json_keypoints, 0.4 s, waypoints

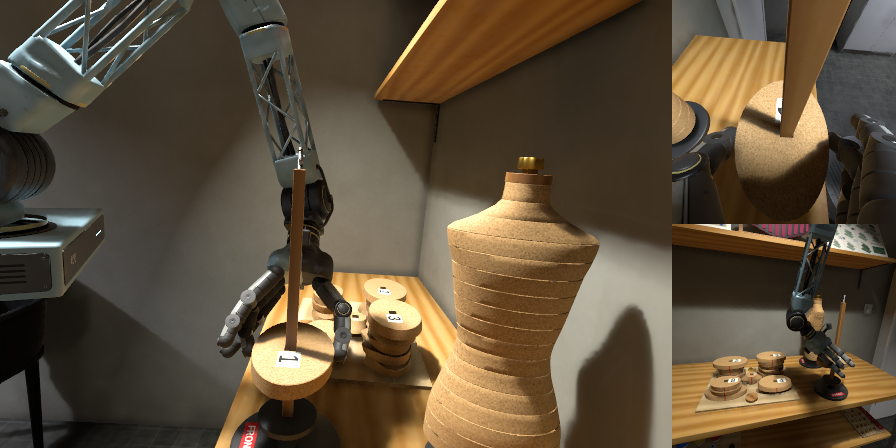R 490 -248 168, -27 -66 -70, -93 36 1, 112, tips 0 -71 176, 30 95 176, 0 65 179, -30 101 174. Camera 329 -734 449, 40 90 -17, 92 -40 7
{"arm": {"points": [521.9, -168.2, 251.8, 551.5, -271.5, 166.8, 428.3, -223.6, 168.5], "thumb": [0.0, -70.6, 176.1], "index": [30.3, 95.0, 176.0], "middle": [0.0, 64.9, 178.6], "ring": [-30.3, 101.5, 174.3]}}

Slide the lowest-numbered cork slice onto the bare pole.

{"arm": {"points": [519.7, -167.8, 175.8, 542.7, -267.8, 90.4, 433.4, -225.5, 91.8], "thumb": [0.0, -43.2, 176.5], "index": [30.3, 94.7, 176.1], "middle": [0.0, 25.5, 175.1], "ring": [-30.3, 107.6, 170.0]}}
